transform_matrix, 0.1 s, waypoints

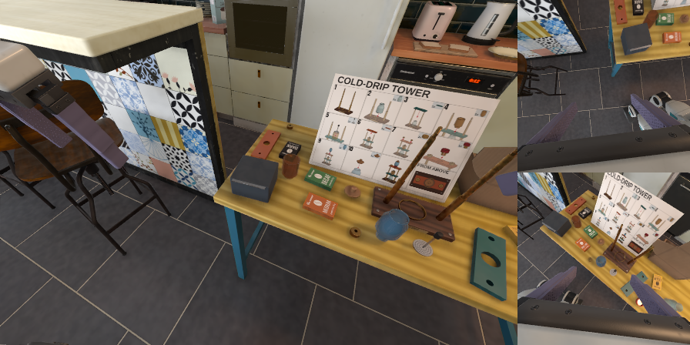R 359 -318 346, 44 12 -89, 26 -97 0, 128. L 384 340 294, 20 -5 -98, -25 -97 0, 128. Base. Head 8 46. Camera 149 12 522, 69 10 -72, 14 -99 0
right matrix: 0.862 0.257 0.437 0.359 0.228 -0.966 0.117 -0.318 0.452 -0.001 -0.892 0.346; gripper: 0.128
left matrix: 0.945 -0.255 0.204 0.384 -0.249 -0.967 -0.054 0.340 0.211 0.001 -0.978 0.294; gripper: 0.128
base: 0.000 0.000 0.000
head: 0.139 0.803

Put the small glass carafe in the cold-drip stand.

right matrix: 0.860 0.270 0.433 0.360 0.240 -0.963 0.124 -0.318 0.450 -0.002 -0.893 0.346
left matrix: 0.944 -0.258 0.207 0.385 -0.252 -0.966 -0.056 0.339 0.214 0.001 -0.977 0.294
base: 0.049 -0.005 -0.184
head: 0.137 0.803
